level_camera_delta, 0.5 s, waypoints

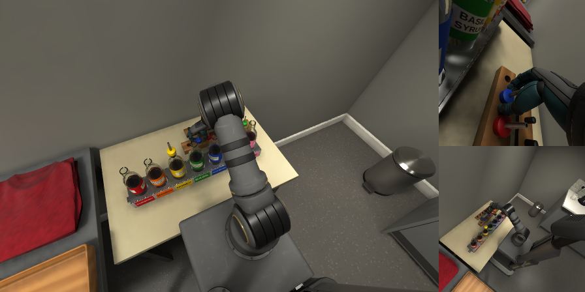R -96 690 505, 0 100 0, -100 0 -9, 35, tips 13 13 105, 17 62 106, 4 60 106. Base. Camera 733, 0 83 56, 100 0 0

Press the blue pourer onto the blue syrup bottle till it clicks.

R501500500500500500474t500509499i500491499m500494499 B500500500
